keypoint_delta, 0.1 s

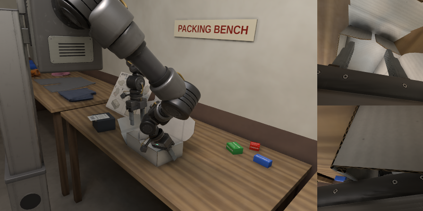R 80 559 923, 51 85 13, -62 26 74, 27. L -96 462 1111, 6 100 -6, 66 0 75, 64. Base. Camera 583, 1 32 95, 100 -4 0

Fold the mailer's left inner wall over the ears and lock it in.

R501511501501498504507496497 L476468522488502506533495478 B500500500
